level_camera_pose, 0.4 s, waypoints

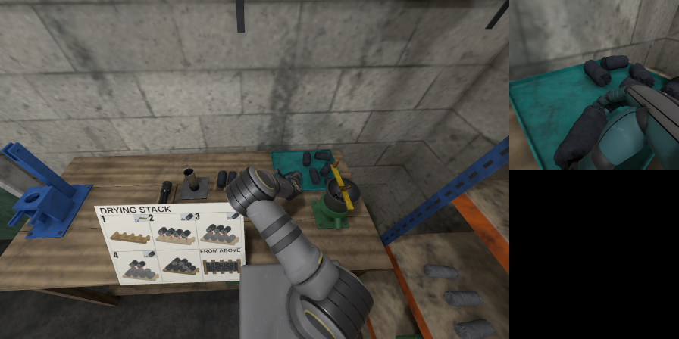R 154 732 567, -32 78 54, 86 0 51, 81, tips 11 -11 102, 19 87 105, 3 82 105. Base. Head -3 50. Camera 761, 0 77 64, 100 0 0
R538683392468578554586500551081t500500500i500500500m500500500 B500500500 E500500

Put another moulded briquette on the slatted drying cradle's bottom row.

R538680392467578554585500553067t498504501i499490502m500488500
